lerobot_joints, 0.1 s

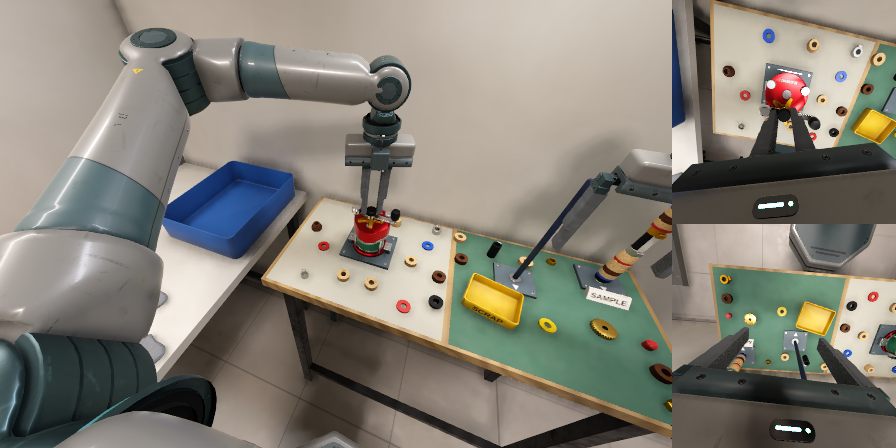R joints 101 44 -82 103 -79 103 -119, 585 -247 992, 0 0 -100, 0 100 0, 128. L joints 110 36 -103 105 105 -85 90, 585 168 947, 0 0 -100, 40 -92 0, 23. Torso joints 588. Base. Camera 131 37 1319, 66 33 -68, 44 -90 0
{"right_j1.pos": 101.2, "right_j2.pos": 44.4, "right_j3.pos": -82.4, "right_j4.pos": 103.1, "right_j5.pos": -78.6, "right_j6.pos": 102.9, "right_j7.pos": -119.5, "right_grip.pos": 100, "left_j1.pos": 110.5, "left_j2.pos": 35.7, "left_j3.pos": -102.6, "left_j4.pos": 104.7, "left_j5.pos": 105.4, "left_j6.pos": -85.4, "left_j7.pos": 90.2, "left_grip.pos": 18, "t1.pos": 588.2, "forward.pos": 0.0, "left.pos": 0.0, "turn_left.pos": 0.0}

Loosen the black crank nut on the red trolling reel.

{"right_j1.pos": 101.3, "right_j2.pos": 44.4, "right_j3.pos": -82.4, "right_j4.pos": 103.0, "right_j5.pos": -78.5, "right_j6.pos": 103.0, "right_j7.pos": -119.5, "right_grip.pos": 100, "left_j1.pos": 112.7, "left_j2.pos": 35.2, "left_j3.pos": -105.7, "left_j4.pos": 104.6, "left_j5.pos": 107.2, "left_j6.pos": -83.4, "left_j7.pos": 126.2, "left_grip.pos": 0, "t1.pos": 587.5, "forward.pos": -0.1, "left.pos": -0.1, "turn_left.pos": 0.0}
